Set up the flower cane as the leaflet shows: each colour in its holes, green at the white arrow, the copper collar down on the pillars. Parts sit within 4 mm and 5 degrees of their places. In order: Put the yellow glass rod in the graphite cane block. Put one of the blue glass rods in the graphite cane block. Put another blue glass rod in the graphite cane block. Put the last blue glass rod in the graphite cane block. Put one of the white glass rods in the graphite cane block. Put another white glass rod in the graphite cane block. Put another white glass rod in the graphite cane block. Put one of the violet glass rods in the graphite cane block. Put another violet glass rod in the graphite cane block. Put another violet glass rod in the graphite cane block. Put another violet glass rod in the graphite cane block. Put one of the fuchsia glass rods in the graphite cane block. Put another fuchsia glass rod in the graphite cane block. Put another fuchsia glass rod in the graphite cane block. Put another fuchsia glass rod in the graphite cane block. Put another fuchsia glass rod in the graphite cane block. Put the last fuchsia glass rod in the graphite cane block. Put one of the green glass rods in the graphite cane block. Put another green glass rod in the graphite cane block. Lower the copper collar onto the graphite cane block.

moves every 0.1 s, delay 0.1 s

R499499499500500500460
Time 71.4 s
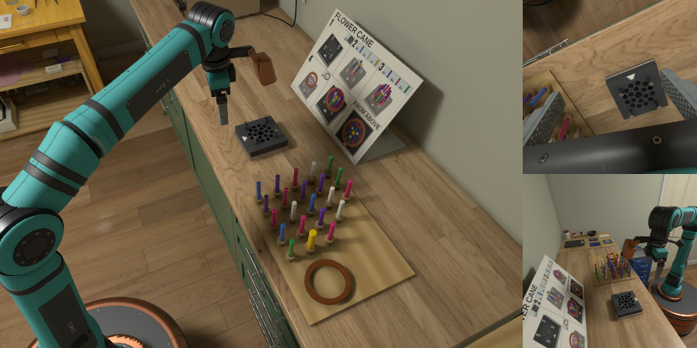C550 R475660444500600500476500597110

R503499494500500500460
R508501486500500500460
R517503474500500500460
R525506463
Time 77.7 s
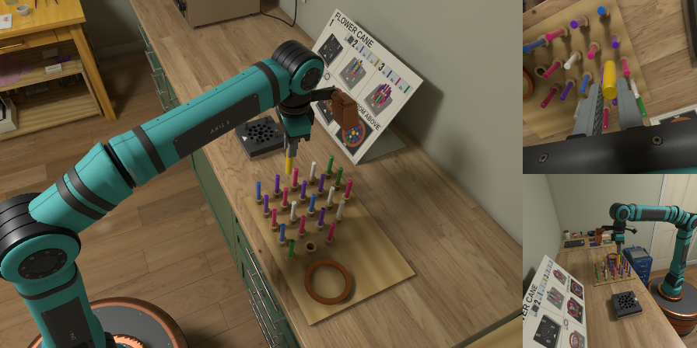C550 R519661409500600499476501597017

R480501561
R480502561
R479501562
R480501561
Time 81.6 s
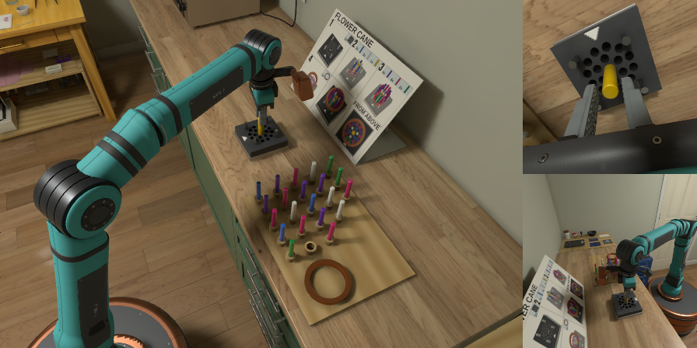C550 R502686462500600500476500597028

R500481486
R499483473
R498489459
R497494448
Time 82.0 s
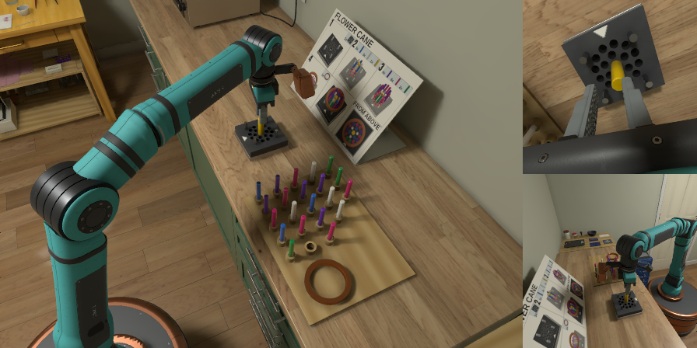C550 R502682458500600500476500597028

R498497442
R498498440
R498498440
R498498440
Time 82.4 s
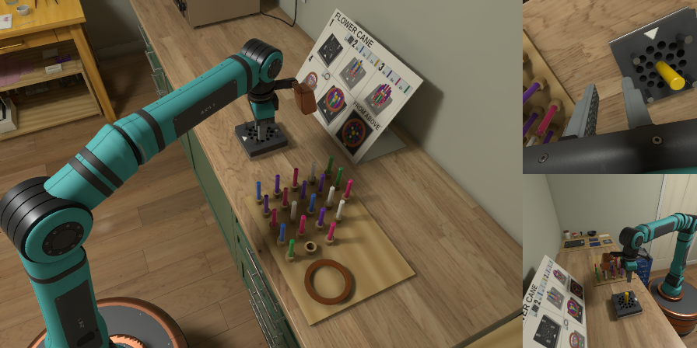C550 R502680439500600501476499597028

R497499440
R498501440
R498504444
R498508451
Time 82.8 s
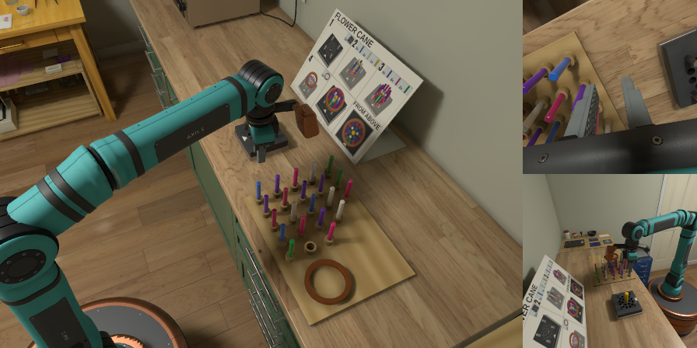C550 R501681417500600501476499597028

R498512463
R498516477
R499515489
hold
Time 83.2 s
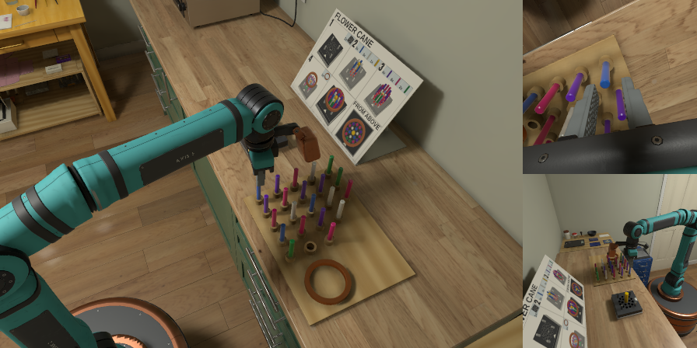C550 R501685403500600501476499597028

hold
R499499499
hold
hold
hold
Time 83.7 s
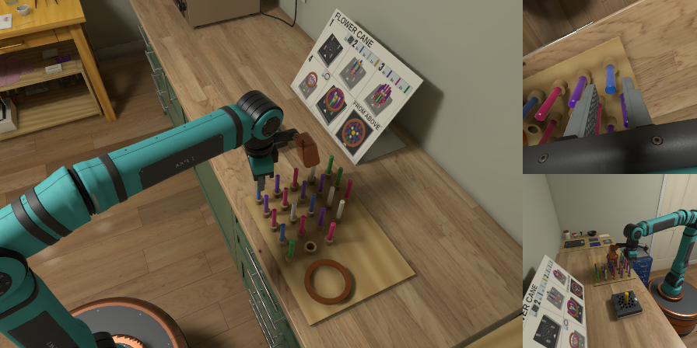C550 R501688402500600500476500597028

hold
R499499500
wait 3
R499499499500500500472
hold
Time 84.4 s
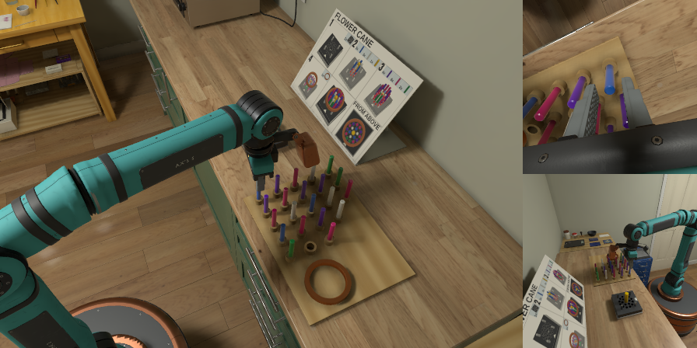C550 R501688402500600500476500597028

hold
hold
R500498499
R500491499
R499482499
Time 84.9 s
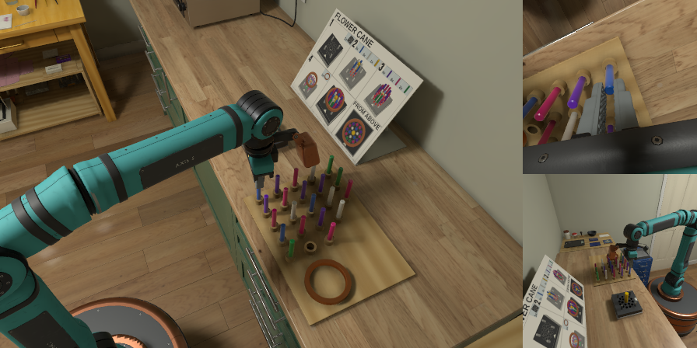C550 R501688402500600500476500597011

R499466499
R499453500
R500444507
R500443517
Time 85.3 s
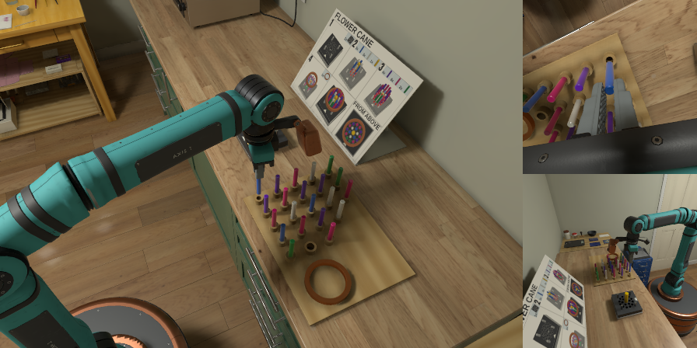C550 R501678403500600500476500597011

R500455534
R500470549500500500500
R500488561
R500497565
